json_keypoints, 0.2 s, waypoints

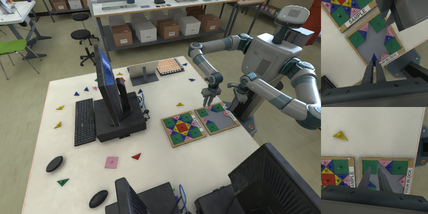R 576 -6 86, 1 1 -100, -95 31 0, 26. L 490 144 149, 1 1 -100, -59 -80 -1, 10. Base. Camera 1279 476 959, -33 -56 -76, -87 50 0
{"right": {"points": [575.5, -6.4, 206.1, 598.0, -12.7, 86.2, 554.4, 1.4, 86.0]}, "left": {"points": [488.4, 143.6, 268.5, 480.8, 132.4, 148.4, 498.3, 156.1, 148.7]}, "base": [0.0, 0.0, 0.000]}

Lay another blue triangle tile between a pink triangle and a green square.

{"right": {"points": [548.3, -69.1, 205.2, 569.0, -77.8, 85.1, 526.5, -60.6, 85.3]}, "left": {"points": [472.0, 96.1, 223.7, 465.7, 85.7, 103.6, 480.2, 107.9, 103.8]}, "base": [-0.1, 0.0, 0.000]}
